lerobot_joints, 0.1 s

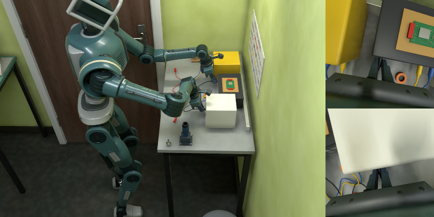R joints 73 23 -105 89 -127 59 -87, 503 -60 49, 35 7 -94, -19 -97 -15, 11. L joints 39 1 -15 59 11 -77 0, 622 150 48, 34 -9 -94, -21 -98 2, 11. Torso joints 477. Base. Camera 204 -1385 1376, 5 72 -70, 99 -13 -6
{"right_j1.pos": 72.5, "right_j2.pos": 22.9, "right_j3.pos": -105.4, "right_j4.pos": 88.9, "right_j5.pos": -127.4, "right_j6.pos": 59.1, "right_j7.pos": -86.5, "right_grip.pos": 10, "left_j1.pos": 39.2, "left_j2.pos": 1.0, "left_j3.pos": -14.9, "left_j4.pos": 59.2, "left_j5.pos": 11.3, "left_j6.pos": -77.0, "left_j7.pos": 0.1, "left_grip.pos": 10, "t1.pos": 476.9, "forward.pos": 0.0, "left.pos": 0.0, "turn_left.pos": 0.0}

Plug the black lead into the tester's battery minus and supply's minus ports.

{"right_j1.pos": 72.6, "right_j2.pos": 22.9, "right_j3.pos": -105.3, "right_j4.pos": 88.3, "right_j5.pos": -128.1, "right_j6.pos": 58.8, "right_j7.pos": -86.5, "right_grip.pos": 0, "left_j1.pos": 38.5, "left_j2.pos": 1.2, "left_j3.pos": -14.9, "left_j4.pos": 60.4, "left_j5.pos": 11.2, "left_j6.pos": -75.0, "left_j7.pos": -0.1, "left_grip.pos": 0, "t1.pos": 476.9, "forward.pos": 0.2, "left.pos": 0.0, "turn_left.pos": 0.0}
